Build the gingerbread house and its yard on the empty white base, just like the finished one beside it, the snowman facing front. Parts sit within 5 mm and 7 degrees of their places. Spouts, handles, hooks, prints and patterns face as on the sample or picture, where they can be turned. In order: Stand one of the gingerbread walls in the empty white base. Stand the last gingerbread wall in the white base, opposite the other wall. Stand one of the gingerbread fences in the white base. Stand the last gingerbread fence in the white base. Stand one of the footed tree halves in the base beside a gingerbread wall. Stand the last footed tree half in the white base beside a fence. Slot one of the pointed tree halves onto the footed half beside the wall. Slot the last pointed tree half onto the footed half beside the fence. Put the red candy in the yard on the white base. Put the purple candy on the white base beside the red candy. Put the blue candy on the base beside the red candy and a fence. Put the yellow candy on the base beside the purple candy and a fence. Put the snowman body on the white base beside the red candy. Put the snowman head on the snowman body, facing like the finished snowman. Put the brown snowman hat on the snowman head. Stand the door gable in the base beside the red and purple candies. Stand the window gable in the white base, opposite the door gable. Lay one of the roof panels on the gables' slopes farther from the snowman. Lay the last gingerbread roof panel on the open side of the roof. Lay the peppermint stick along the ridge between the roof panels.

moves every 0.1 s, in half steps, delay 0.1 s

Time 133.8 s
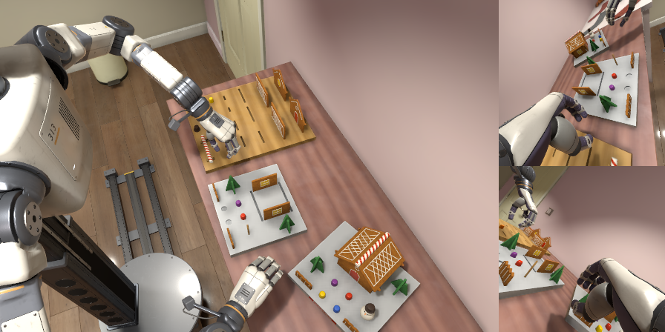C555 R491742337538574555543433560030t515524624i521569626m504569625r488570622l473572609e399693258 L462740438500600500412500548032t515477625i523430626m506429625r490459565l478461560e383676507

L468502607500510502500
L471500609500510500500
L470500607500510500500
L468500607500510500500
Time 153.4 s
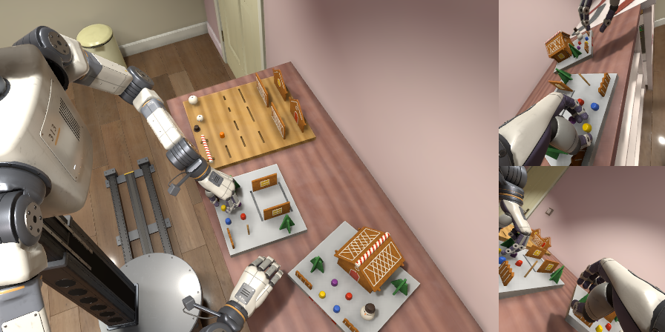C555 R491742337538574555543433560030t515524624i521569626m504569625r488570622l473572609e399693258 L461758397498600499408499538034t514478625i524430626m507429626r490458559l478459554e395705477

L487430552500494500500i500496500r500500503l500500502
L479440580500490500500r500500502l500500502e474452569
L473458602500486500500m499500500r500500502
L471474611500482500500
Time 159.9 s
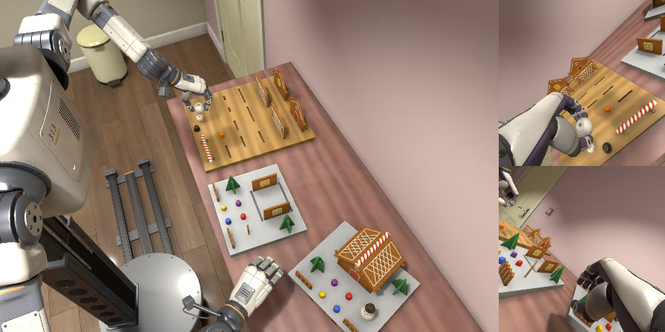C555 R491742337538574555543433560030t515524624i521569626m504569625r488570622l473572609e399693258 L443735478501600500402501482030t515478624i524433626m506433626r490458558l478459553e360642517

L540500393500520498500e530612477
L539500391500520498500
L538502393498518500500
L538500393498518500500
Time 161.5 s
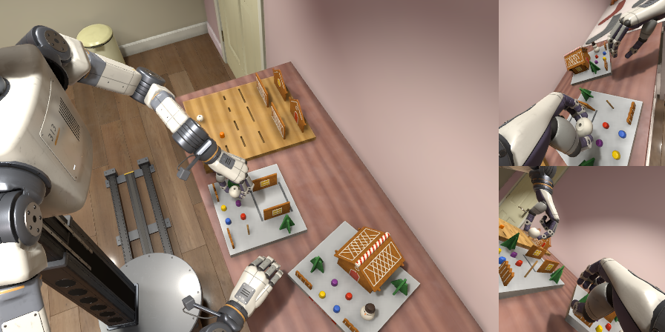C555 R491742337538574555543433560030t515524624i521569626m504569625r488570622l473572609e399693258 L474736391502600498406502533030t515478624i524433626m506433626r490458558l478459553e406703473

L532514411e546506428
L524522431498504498500
L514528462
L505530487
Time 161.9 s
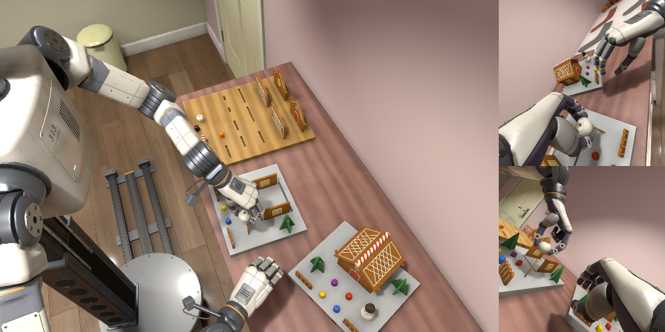C555 R491742337538574555543433560030t515524624i521569626m504569625r488570622l473572609e399693258 L481739375502600497408503538030t515478624i524433626m506433626r490458558l478459553e415705458

L500520500500500500500
hold
L500500500
hold
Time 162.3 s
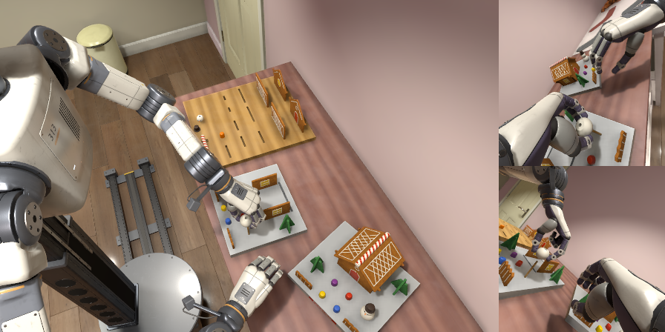C555 R491742337538574555543433560030t515524624i521569626m504569625r488570622l473572609e399693258 L481742374502600497408503538030t515478624i524433626m506433626r490458558l478459553e415706456

hold
hold
L500508502498500500500
L501514504494500499500
L501516504
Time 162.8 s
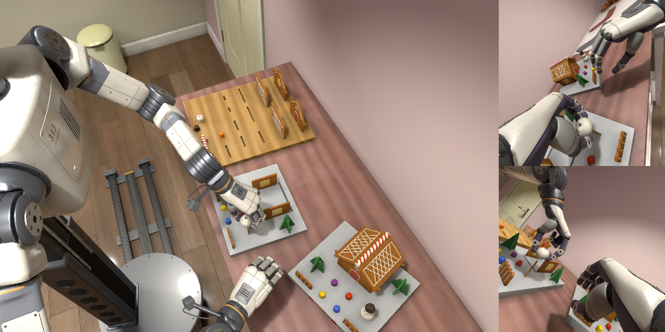C555 R491742337538574555543433560030t515524624i521569626m504569625r488570622l473572609e399693258 L481743374502600497408503538030t515478624i524433626m506433626r490458558l478459553e415706456

L500512502
L500510500
L500512498
L500518498
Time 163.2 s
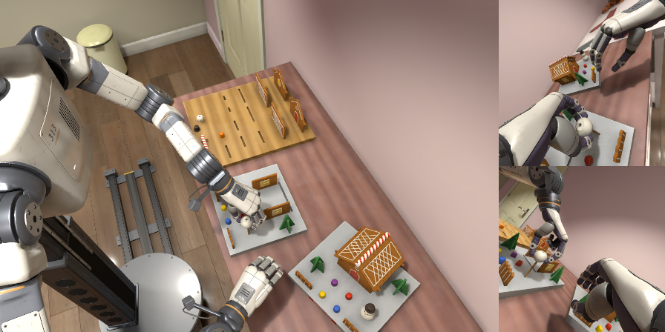C555 R491742337538574555543433560030t515524624i521569626m504569625r488570622l473572609e399693258 L481746374502600494408504538030t515478624i524433626m506433626r490458558l478459553e413706457

L500524500
L500534500
L500540500
L500542500
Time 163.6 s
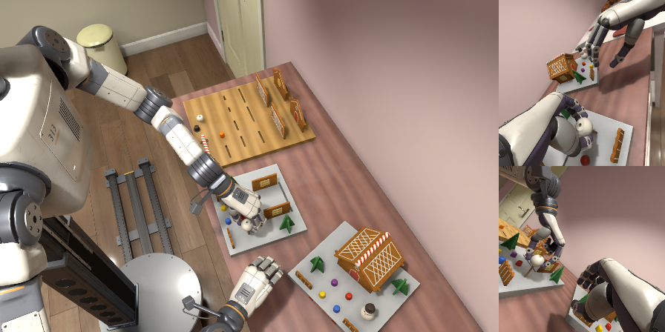C555 R491742337538574555543433560030t515524624i521569626m504569625r488570622l473572609e399693258 L481750374502600494408504538030t515478624i524433626m506433626r490458558l478459553e412707456

L500538500
L500530500
L500522500
L500516500
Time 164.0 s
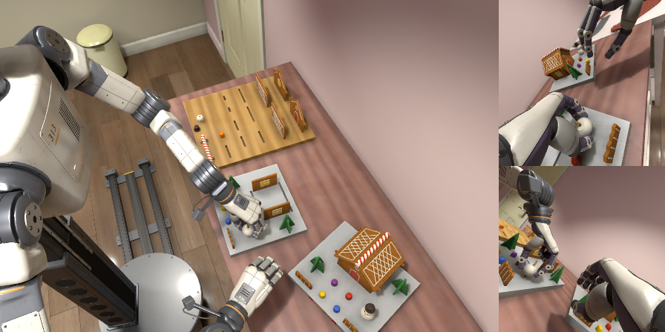C555 R491742337538574555543433560030t515524624i521569626m504569625r488570622l473572609e399693258 L481758374502600494408504538030t515478624i524433626m506433626r490458558l478459553e410709455

L500512500
hold
hold
hold
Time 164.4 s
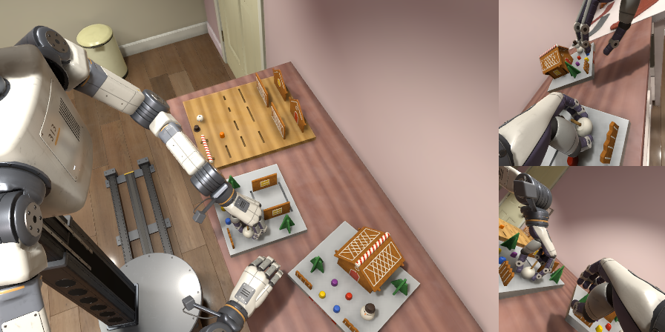C555 R491742337538574555543433560030t515524624i521569626m504569625r488570622l473572609e399693258 L481760374503600494408505538030t515477624i524433626m506433626r490458558l478459553e409709454

Lt500496499i500502499m500503499
L500498500t500501500i500501500m500501500
Lt500502500i500498500m500498500
L500494500t500504500i500495500m500495500
L500482500t500507500i500489500m500489500r500500502l500500502
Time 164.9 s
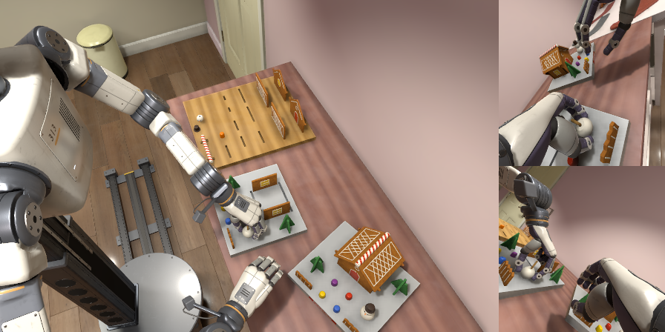C555 R491742337538574555543433560030t515524624i521569626m504569625r488570622l473572609e399693258 L481760374502600494408504538033t515480624i524432626m506432626r490458558l478459553e409709454

L500466500t500506500i500491500r500500503
L500444500t500502500i500495500m500494500r500501504l501503503e517486511
L499430504t500499500m500499499r500500504l501502503e520482516
L490428529500498500500l500500503
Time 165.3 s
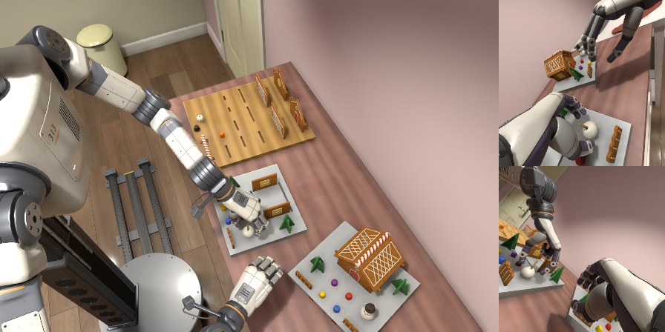C555 R491742337538574555543433560030t515524624i521569626m504569625r488570622l473572609e399693258 L481752374503600494408505538048t515485624i524422626m506422626r490459561l478461555e411708456

L478440558r500500502l500499503
L468464587500494502500r500500502l500500502
L463486600500490502500
L459500610502484502500r500500501
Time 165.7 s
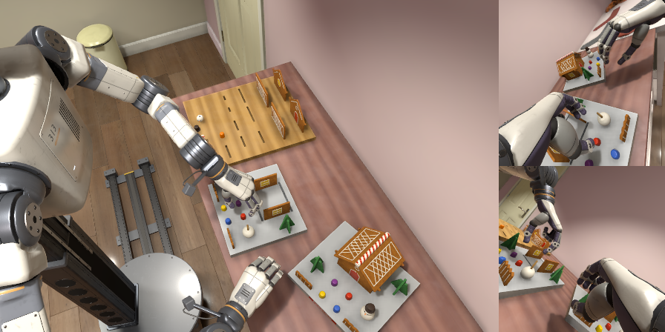C555 R491742337538574555543433560030t515524624i521569626m504569625r488570622l473572609e399693258 L476742387503600495406504535046t515484624i524422626m506423625r490459564l478460559e409705466

L461502609502482502500r500501501l501500501e437476584
L460500607502482502500e438470581
L463500609502484502500r500501501e436464580
L461502609502484502500e430460575
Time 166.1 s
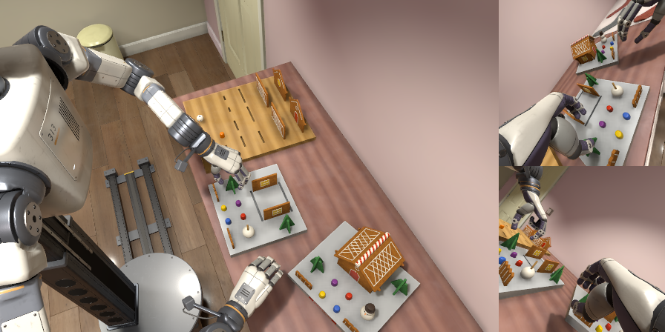C555 R491742337538574555543433560030t515524624i521569626m504569625r488570622l473572609e399693258 L468741408503600496403504524046t515484624i524422626m506423625r490459565l479461560e396701482

L461500609502482502500e432450572
L460500607500482502500
L461500609500482502500
L460502607502482502500
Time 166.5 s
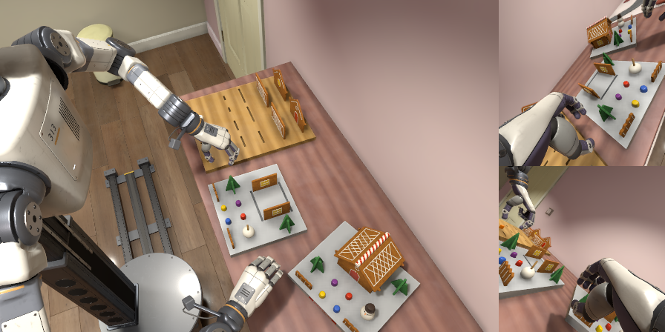C555 R491742337538574555543433560030t515524624i521569626m504569625r488570622l473572609e399693258 L460742431502600497401502512046t515484624i524422626m506423625r490460566l479461560e382691497

L460500607502482502500
L460500607502484502500
L462500607502484502500
L463502609502482502500
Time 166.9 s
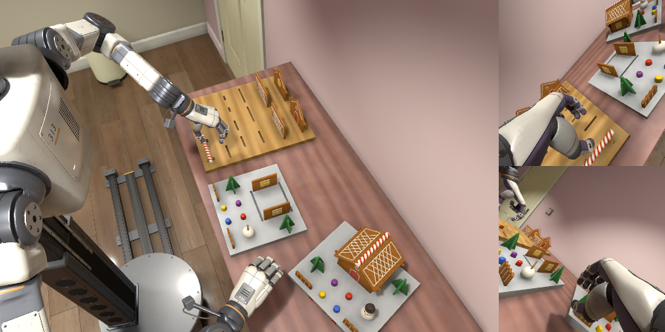C555 R491742337538574555543433560030t515524624i521569626m504569625r488570622l473572609e399693258 L452742452502600499400502500046t515484624i524422626m506423625r490460566l479461560e369676508

L463500609500482502500
L461500609500482502500
L460502607500484502500
L460510605502486502500
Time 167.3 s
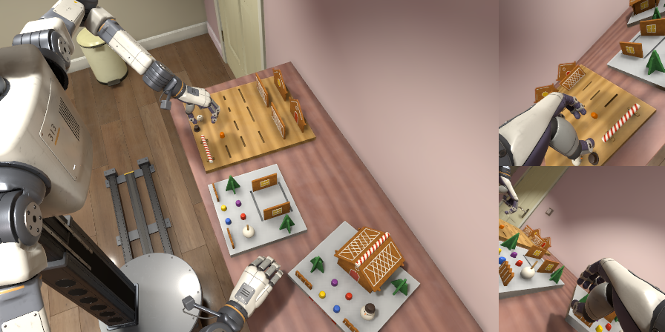C555 R491742337538574555543433560030t515524624i521569626m504569625r488570622l473572609e399693258 L444742474501600499401501488046t515484624i524422626m506423625r490460566l479461560e361656515

L463520600502488502500
L473540574
L485558544
L494556518
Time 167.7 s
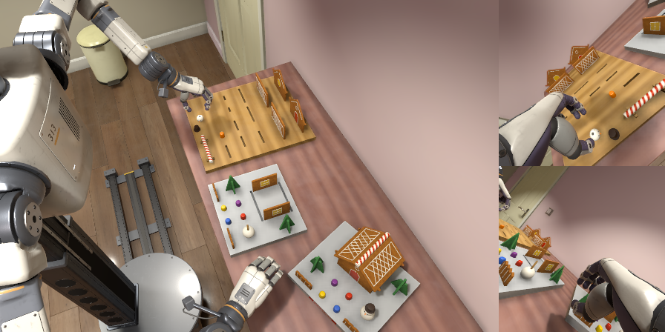C555 R491742337538574555543433560030t515524624i521569626m504569625r488570622l473572609e399693258 L437747491500600500402500481046t515484624i524422626m506423625r490460566l479461560e360642517

L497542507
L500522500
L500510498
hold
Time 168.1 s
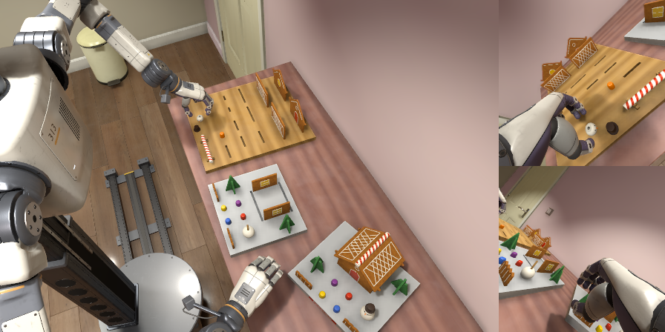C555 R491742337538574555543433560030t515524624i521569626m504569625r488570622l473572609e399693258 L437754493500600500402500481046t515484624i524422626m506423625r490460566l479461560e359649516

hold
hold
L500516500t500495500i500505500m500504500
L500530498
L500536498t500495500i500505500m500504500
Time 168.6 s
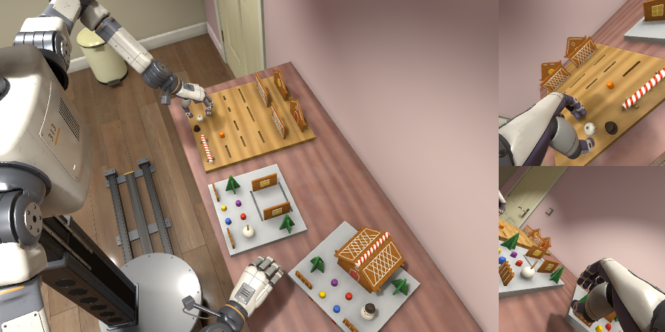C555 R491742337538574555543433560030t515524624i521569626m504569625r488570622l473572609e399693258 L437757492500600500402500481042t515482624i524425626m506425625r490460566l479461560e359651516

L500530498t500496500i500506500m500504500
L500518500t500496500i500505500m500504500
Lt500496500i500506500m500504500
Lt500496500i500506500m500504500
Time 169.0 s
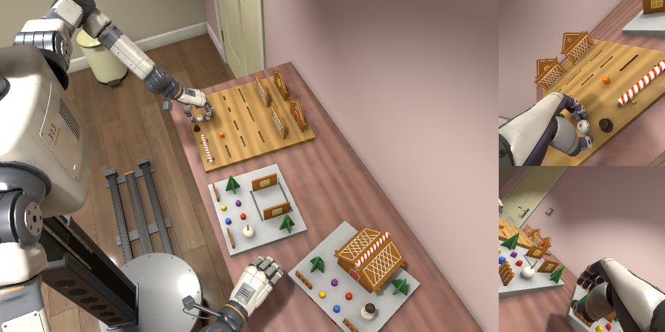C555 R491742337538574555543433560030t515524624i521569626m504569625r488570622l473572609e399693258 L437762492500600500402500481031t515477624i524432626m506430625r490460566l479461560e358657514

Lt500496500i500506500m500504500
Lt500496500i500506500m500504500
Lt500496500i500506500m500504500
Lt499500500i500501500m500504501
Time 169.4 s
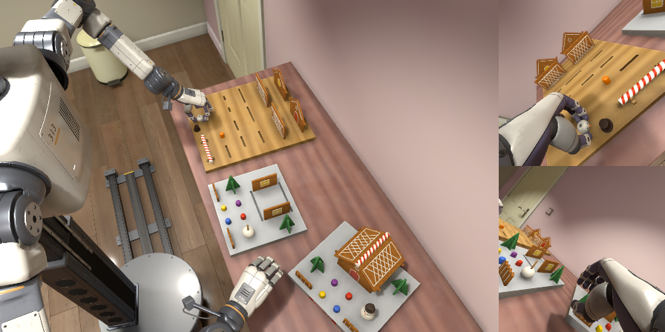C555 R491742337538574555543433560030t515524624i521569626m504569625r488570622l473572609e399693258 L437761492500600500402500481022t515473625i524438626m506434625r490460566l479461560e358657514

L500492500m500504500
L500478500t500495499i499504499m500500499
L500464500t501489497i499506498m500501498r500500498l500500498
L500460500t501492498i499505499m500500499r500500497
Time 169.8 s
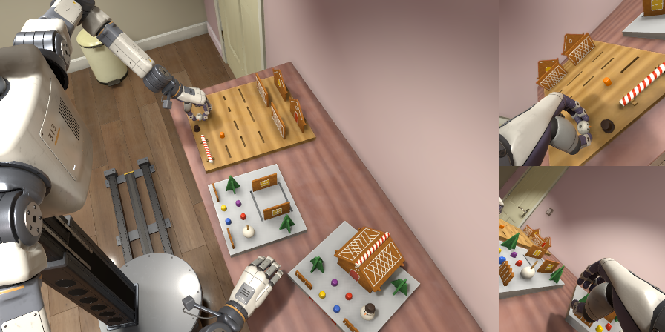C555 R491742337538574555543433560030t515524624i521569626m504569625r488570622l473572609e399693258 L437759492500600500402500481021t515473625i524439626m506436625r490460566l479461560e358655515

L500468500m500502500l500500497
L500482500r500500497
Lm500503499r500500497l501500498
Ll501499498
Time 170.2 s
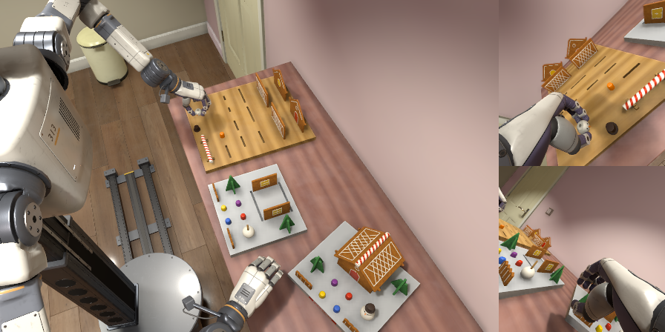C555 R491742337538574555543433560030t515524624i521569626m504569625r488570622l473572609e399693258 L436753492500600500402500481020t515472624i524439626m506435625r490460562l479461557e359649516

Lr500499498l500499498
hold
Ll500500499
L502496500t502493499r500499499l500500499
L501480496i499505498
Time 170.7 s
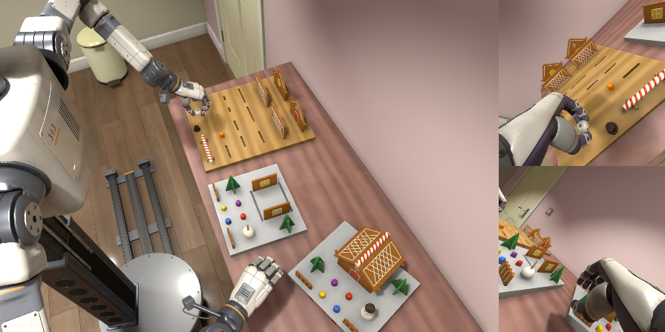C555 R491742337538574555543433560030t515524624i521569626m504569625r488570622l473572609e399693258 L436753492500600500402500481020t515472624i524440626m506436625r490459560l478460554e359648516

L504458491r500499499
L510440473500502500500
L518434451500504500500
L526442425500512500500t501492498r500500499l501499499
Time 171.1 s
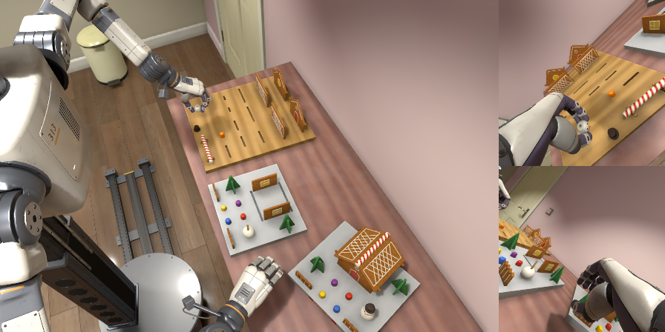C555 R491742337538574555543433560030t515524624i521569626m504569625r488570622l473572609e399693258 L438745489500600500402500482020t515472624i524440626m506436625r490458559l478460554e360643517

L533456407500520500500
L537474398498526500500
L538486395498530500500e518588488
L540494395500532500500
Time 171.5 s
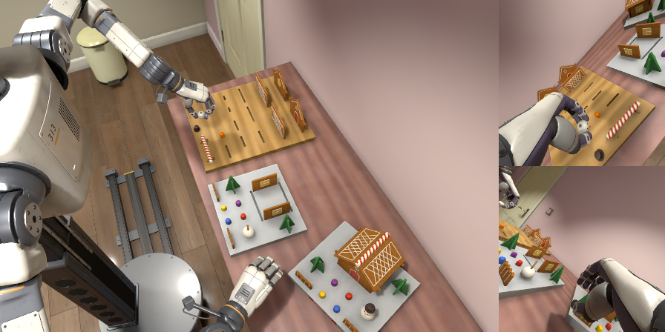C555 R491742337538574555543433560030t515524624i521569626m504569625r488570622l473572609e399693258 L444737470500600500400500496019t515472624i524440626m506436625r490458558l479459553e360650516

L539498391500532500500
L539500391500532500500
L538502393500532498500
L538500395500532498500
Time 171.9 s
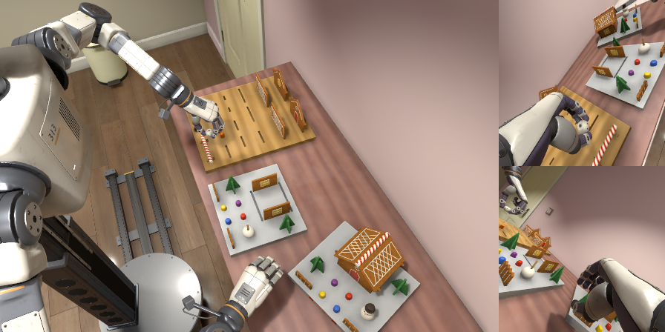C555 R491742337538574555543433560030t515524624i521569626m504569625r488570622l473572609e399693258 L453736449500600500402500518019t515472624i524440626m506436625r490458558l479459553e368670511

L538500395500530500500
L538500393500530500500
L538500395500530500500
L538500393498532500500e582544443
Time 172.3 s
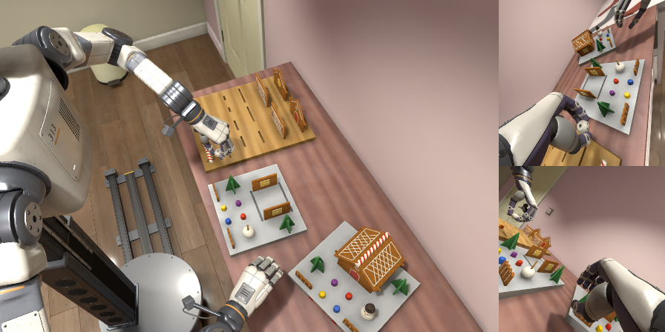C555 R491742337538574555543433560030t515524624i521569626m504569625r488570622l473572609e399693258 L460736428500600500408500539019t515472624i524440626m506436625r490458558l479459553e381686501

L538498395498530500500e584534443
L538500395500530500500
L538500393500530498500
L538500393500532498500
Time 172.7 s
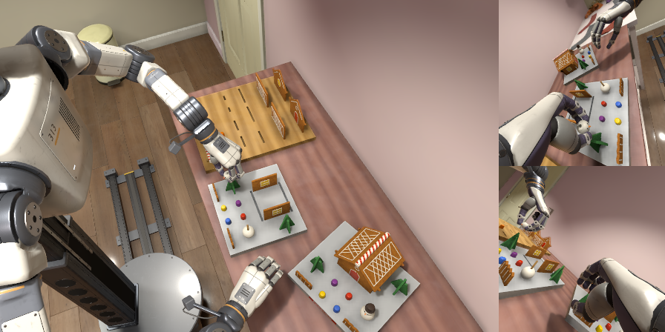C555 R491742337538574555543433560030t515524624i521569626m504569625r488570622l473572609e399693258 L468736406500600500418500558019t515472624i524440626m506436625r490458558l479459553e398694489

L538500393498530500500
L538504395500526500500
L537508398500520500500
L530516413500514498500
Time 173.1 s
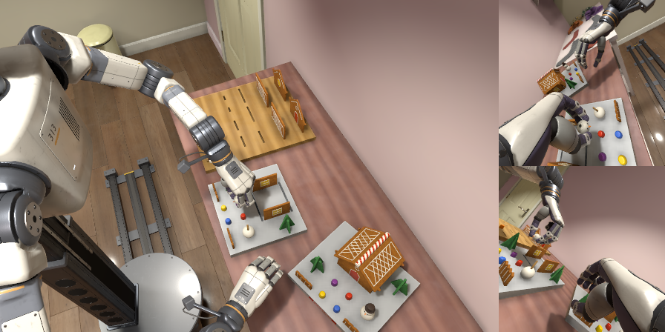C555 R491742337538574555543433560030t515524624i521569626m504569625r488570622l473572609e399693258 L476737385500600500431500573019t515472624i524440626m506436625r490458558l479459553e414697474

L524522431
L512530462
L505528487498500500500
L500520502
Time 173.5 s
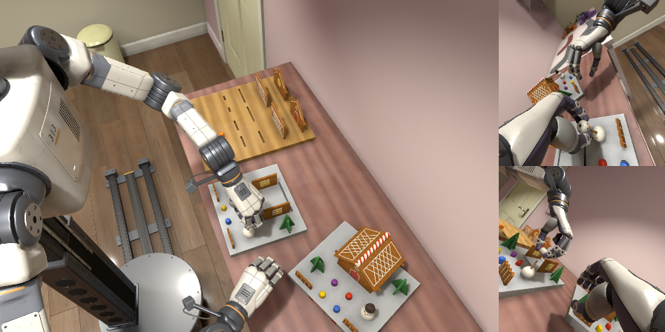C555 R491742337538574555543433560030t515524624i521569626m504569625r488570622l473572609e399693258 L480742373500600500435500576019t515472624i524440626m506436625r490458558l479459553e421699462

L501508504
hold
hold
L500500500
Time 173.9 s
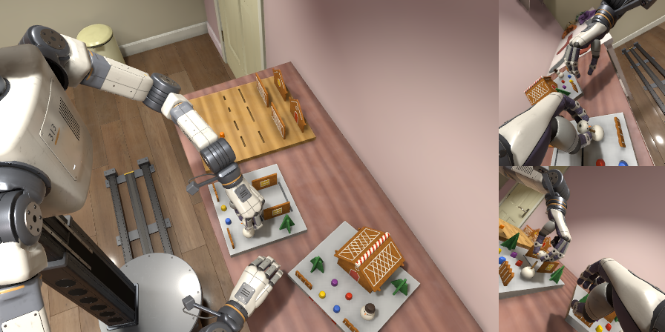C555 R491742337538574555543433560030t515524624i521569626m504569625r488570622l473572609e399693258 L480744374500600499435500576019t515472624i524440626m506436625r490458558l479459553e420700461

hold
hold
L500506502498502498500
L500512502496504499500
L498514502
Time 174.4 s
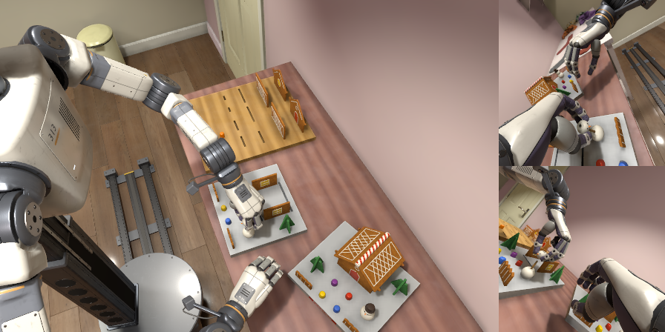C555 R491742337538574555543433560030t515524624i521569626m504569625r488570622l473572609e399693258 L480744374500600499435501576019t515472624i524440626m506436625r490458558l479459553e420700462

L500512500
L500512498
L500512498
L500514498
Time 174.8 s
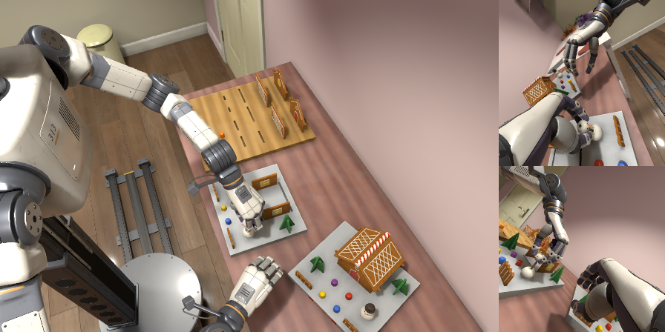C555 R491742337538574555543433560030t515524624i521569626m504569625r488570622l473572609e399693258 L480747374500600497436502577019t515472624i524440626m506436625r490458558l479459553e419700462

L500518500
L500522500
L498522500
L500518500500500498500
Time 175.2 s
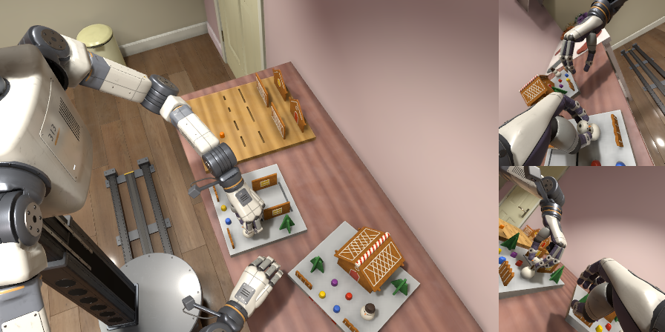C555 R491742337538574555543433560030t515524624i521569626m504569625r488570622l473572609e399693258 L480750374500600497436502577019t515472624i524440626m506436625r490458558l479459553e418701461

L500514500
L500512500
L500508500
hold
